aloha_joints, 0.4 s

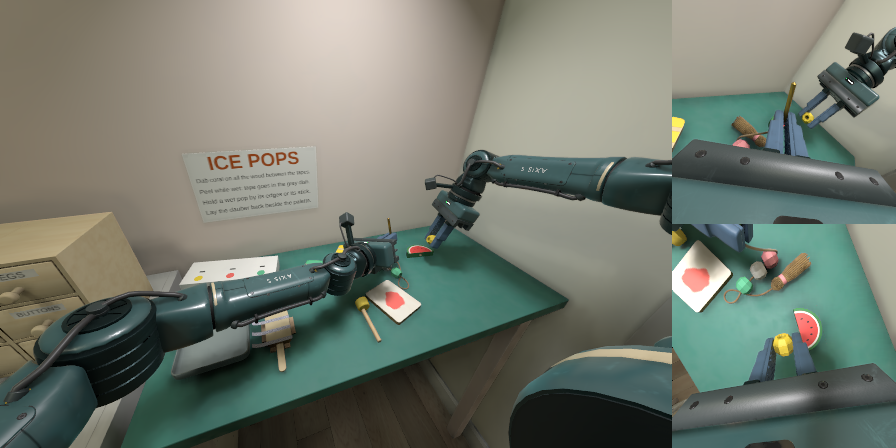R joints -43 113 33 77 -52 75 -76, 481 -466 77, 15 30 -94, 95 -31 5, 23. L joints 81 -15 -98 66 -13 -19 -61, 501 -342 101, 46 -88 -11, -82 -47 33, 4. Torso joints 244. Base. Camera 113 -35 399, 81 -33 -48, -38 -92 0
[1.417, -0.255, -1.712, 1.144, -0.219, -0.327, -1.064, 0.04, -0.745, 1.979, 0.574, 1.340, -0.914, 1.301, -1.329, 0.21, 0.244, 0.000, 0.000, 0.000]

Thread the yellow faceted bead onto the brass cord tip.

[1.417, -0.255, -1.712, 1.144, -0.219, -0.327, -1.064, 0.00, -0.715, 1.899, 0.629, 1.387, -0.757, 1.228, -1.217, 0.00, 0.244, 0.000, 0.000, 0.000]
